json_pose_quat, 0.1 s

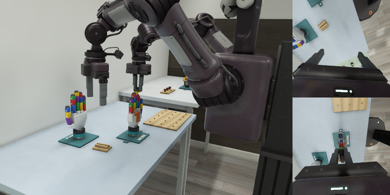R 513 -35 237, 0 0 -100, -99 -15 0, 17. L 444 311 270, 0 -1 -100, -91 41 0, 110. Base. Camera -105 860 466, 52 -82 -24, -84 -54 5
{"right": {"position": [0.513, -0.035, 0.237], "rotation": [0.000, 0.757, -0.654, 0.000], "gripper": 0.017}, "left": {"position": [0.444, 0.311, 0.270], "rotation": [0.001, 0.543, -0.840, 0.002], "gripper": 0.110}, "base": [0.000, 0.000, 0.000]}

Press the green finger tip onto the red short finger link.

{"right": {"position": [0.513, -0.036, 0.237], "rotation": [0.000, 0.756, -0.654, 0.000], "gripper": 0.000}, "base": [0.000, 0.000, 0.001]}
